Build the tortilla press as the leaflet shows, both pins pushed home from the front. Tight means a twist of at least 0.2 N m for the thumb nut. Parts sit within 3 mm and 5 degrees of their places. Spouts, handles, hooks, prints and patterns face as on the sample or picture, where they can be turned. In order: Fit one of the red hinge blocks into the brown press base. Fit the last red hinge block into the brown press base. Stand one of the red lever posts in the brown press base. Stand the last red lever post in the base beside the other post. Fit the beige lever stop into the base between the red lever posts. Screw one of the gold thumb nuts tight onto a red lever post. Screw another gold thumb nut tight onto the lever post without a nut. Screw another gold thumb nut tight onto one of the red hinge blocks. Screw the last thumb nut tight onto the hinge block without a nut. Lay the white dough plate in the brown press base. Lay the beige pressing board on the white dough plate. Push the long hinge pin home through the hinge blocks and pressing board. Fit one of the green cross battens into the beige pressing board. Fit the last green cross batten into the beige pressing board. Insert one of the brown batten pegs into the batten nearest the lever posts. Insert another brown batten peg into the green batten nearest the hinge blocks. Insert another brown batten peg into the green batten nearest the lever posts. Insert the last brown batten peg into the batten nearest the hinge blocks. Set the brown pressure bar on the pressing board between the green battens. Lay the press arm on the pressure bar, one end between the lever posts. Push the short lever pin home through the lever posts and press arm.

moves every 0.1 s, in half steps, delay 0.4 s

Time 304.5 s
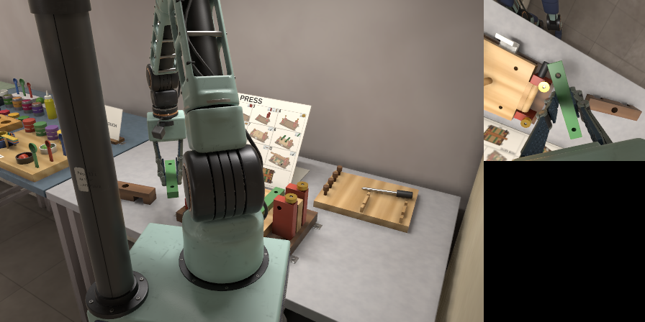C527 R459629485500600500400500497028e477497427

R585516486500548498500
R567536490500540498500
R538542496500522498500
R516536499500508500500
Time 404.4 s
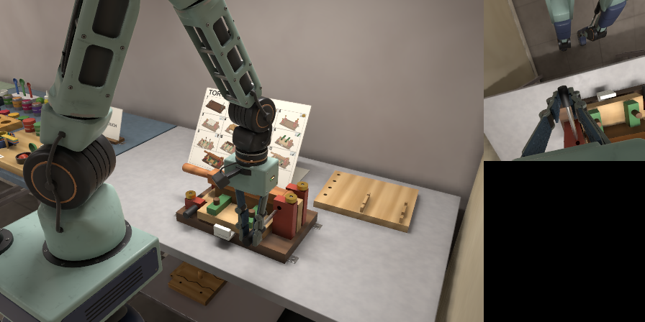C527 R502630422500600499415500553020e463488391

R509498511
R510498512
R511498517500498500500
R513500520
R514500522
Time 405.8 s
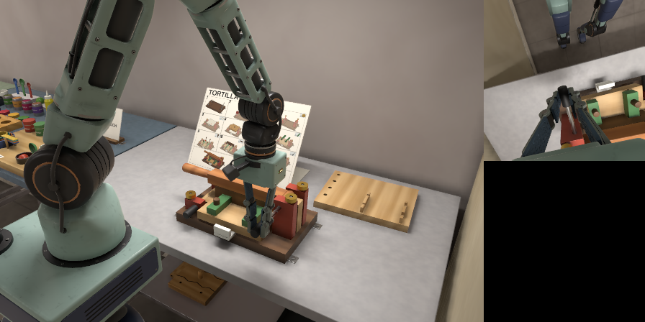C527 R507630429500600499415500553020e468490394

R527500542
R527500542
R526498541
R523498540
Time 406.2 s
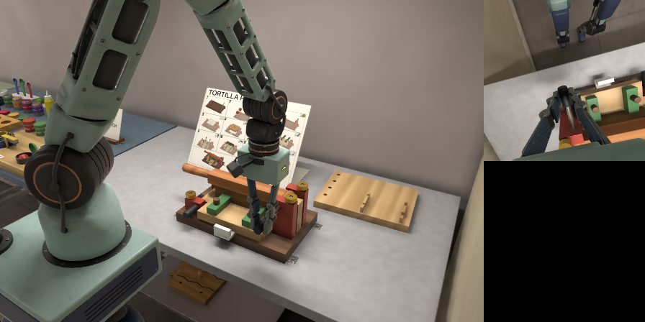C527 R510630434499600499415500553020e472492396

R521500537
R519498530
R517498527
R516498525
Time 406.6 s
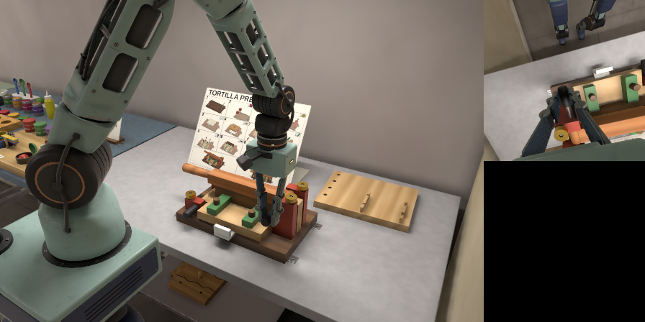C527 R514629441499600499415500553020e476495399

R509498518
R510498515
hold
hold
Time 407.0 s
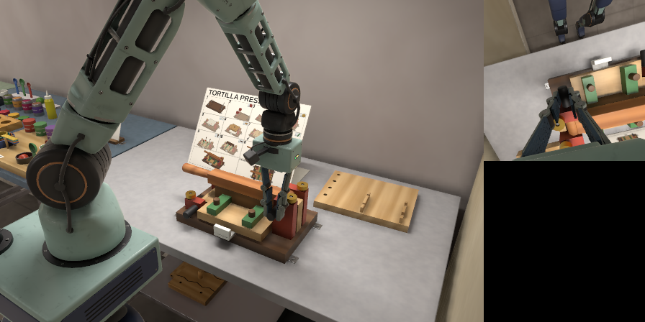C527 R518630446499600499415500552020e479496401

R505498508e499498491
R502498503
R501498502
hold
hold
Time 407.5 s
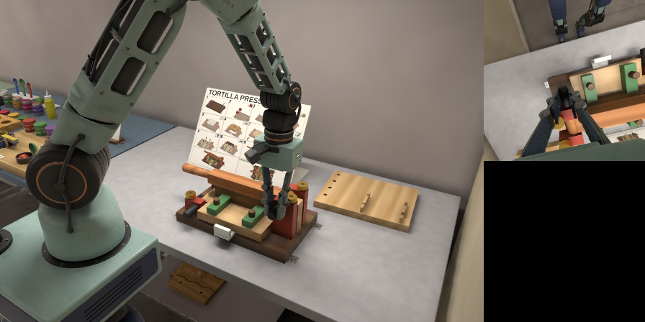C527 R518630446499600499415500553020e479496401

R499498503502500499518
hold
hold
hold
hold
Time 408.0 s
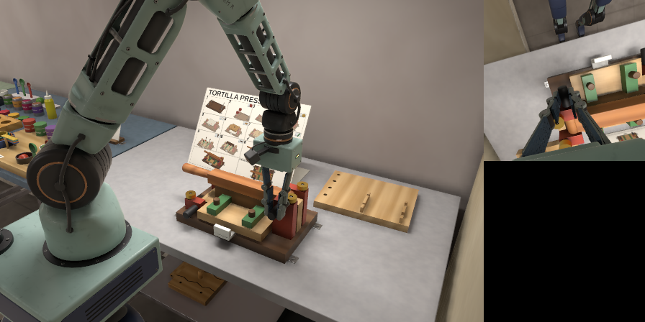C527 R518630446500600499415500553021e479496400

hold
hold
hold
R502486499
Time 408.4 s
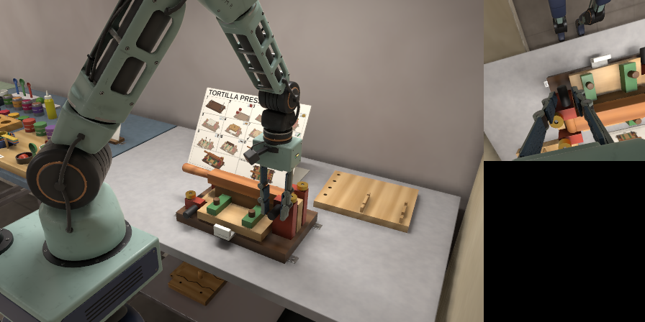C527 R517629446500600500415500552038e478496400

R500470500
R497450495
R493436488
R483426473
R473426461500500500500
R470430457
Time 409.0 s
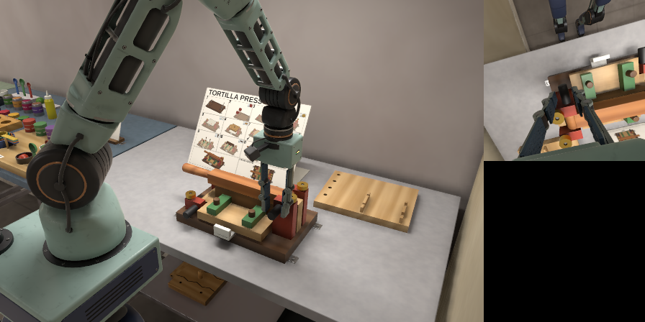C527 R517623446500600500415500552038e474493398

R475438461
R483454470
R488472481
R495488492
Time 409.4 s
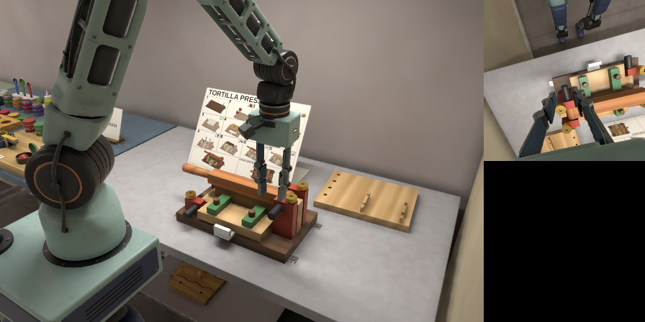C527 R513609440501600500415501553038e456485394

hold
hold
R500500500
hold
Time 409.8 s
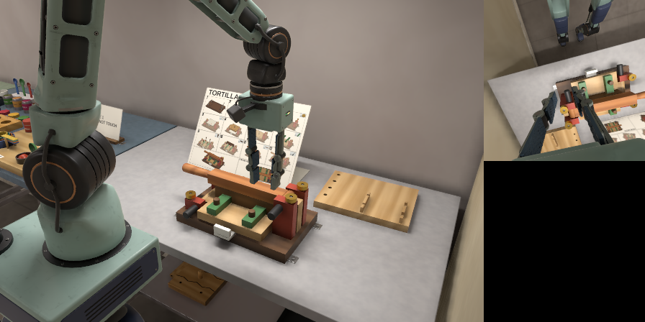C527 R510600434501600500415500553038e447483394

hold
hold
hold
hold
